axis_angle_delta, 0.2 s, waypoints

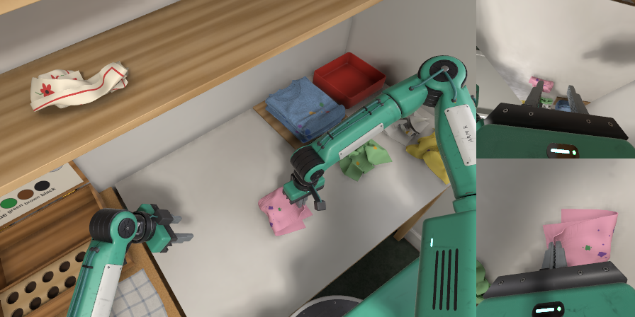R 464 -84 27, -1 1 -100, 8 100 1, 2. L 527 262 160, 2 -57 -82, 100 5 -1, 50. Base. Camera 134 279 938, 52 -26 -81, -53 -84 -7

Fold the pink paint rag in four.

right position: -0.2 0.7 1.5; rotation: -0.24 0.08 0.97 0.9; gripper: 0.0
left position: 0.0 0.0 0.0
base: 0.0 0.0 0.0
